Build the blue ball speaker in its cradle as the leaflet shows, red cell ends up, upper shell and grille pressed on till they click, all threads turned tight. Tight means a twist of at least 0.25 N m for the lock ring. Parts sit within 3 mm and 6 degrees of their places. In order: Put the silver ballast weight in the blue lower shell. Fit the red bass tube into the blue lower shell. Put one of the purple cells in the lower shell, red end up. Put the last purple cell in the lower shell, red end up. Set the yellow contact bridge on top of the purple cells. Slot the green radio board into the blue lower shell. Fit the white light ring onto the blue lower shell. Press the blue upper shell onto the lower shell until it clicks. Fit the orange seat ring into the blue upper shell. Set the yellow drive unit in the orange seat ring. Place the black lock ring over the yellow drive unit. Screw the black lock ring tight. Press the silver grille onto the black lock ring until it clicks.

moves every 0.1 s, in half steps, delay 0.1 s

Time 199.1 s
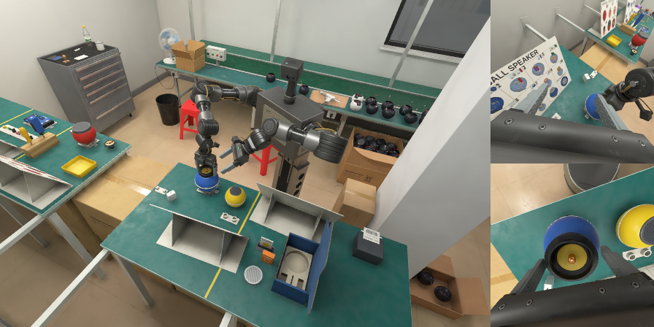C543 R458745495500600500596500473104e450654553 L482689452424564490487500599088e583633422

R500500500499380502500e515472496
R501500498500378500500
R501500498500378500500
R500498500500382500500e516476494
R500500500500380500500
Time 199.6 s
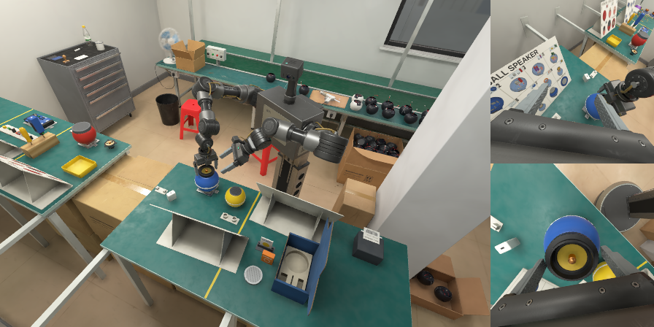C543 R458745495500600500574500567104e453648552 L482689452424564490487500599088e583633422

R499500502500380500500
R499500502500380500500e508488498
R500498500500382500500
R501500498500380500500e500500500
R502500501500380500500e496504502
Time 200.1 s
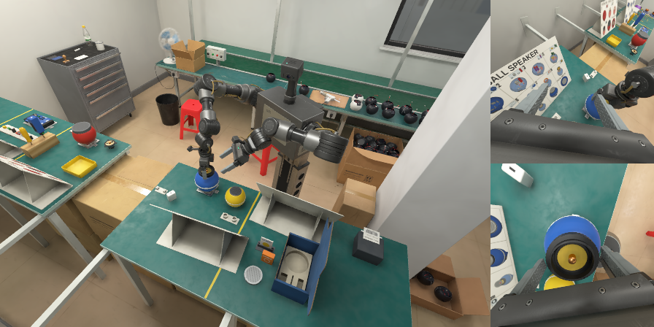C543 R458745495500600500483500599104e456645550 L482689452424564490487500599088e583633422

R499500502498380499500
R500500500498380499500e499500502
R500500500500380500500
R502500501500382500500e497504501
R500500500499380502500
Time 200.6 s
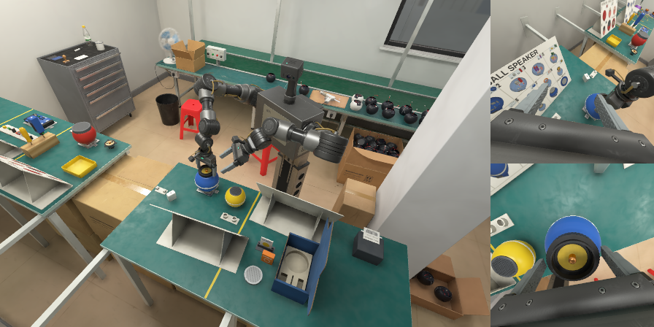C543 R457745495500600500407500538104e456645551 L482689452424564490487500599088e583633422

R500500500500380500500e496504502
R499500502500380500500e500500500
R500500500500380500500e496504502
R500500500500380500500
R500500500500388500500e499502502
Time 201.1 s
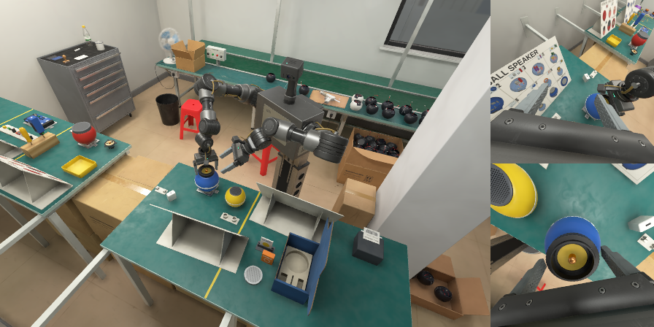C543 R458745495500600500419500441104e456645551 L482689452424564490487500599088e583633422

R500498500500426500500
hold
R499500502500494500500
R500500500500500500460
R500500500500500500460
